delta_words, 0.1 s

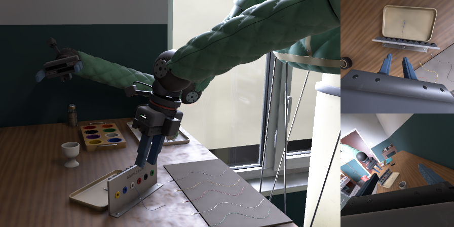R -346 186 1170, 10 7 -99, -97 23 -8, 110. L -51 319 797, -29 96 0, 58 17 79, 30. Camera 431, 0 26 97, 100 -1 0

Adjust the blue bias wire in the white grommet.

R right 0 L right 6 up 33 near 1 tipaway 0
